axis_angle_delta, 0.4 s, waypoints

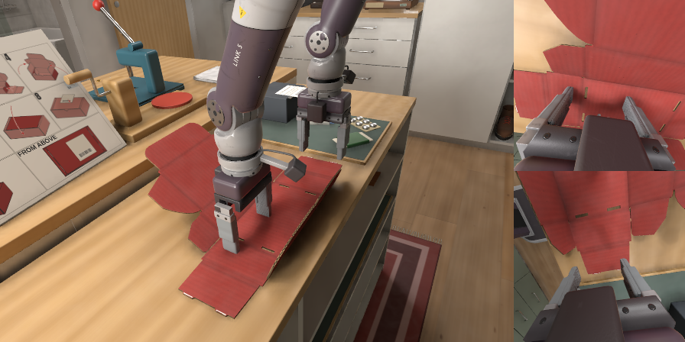R 440 -187 56, 0 1 -100, 100 0 0, 75. L 476 56 15, 1 0 -100, -1 -100 0, 93. Base. Camera 206 411 407, 48 -70 -53, -85 -52 -7

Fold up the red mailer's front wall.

right position: 1.0 -1.2 -4.4; rotation: -0.94 -0.32 -0.09 0.6
left position: -0.1 0.0 0.6; rotation: 0.50 0.17 -0.85 0.5; gripper: 9.4
base: 0.0 0.0 0.0
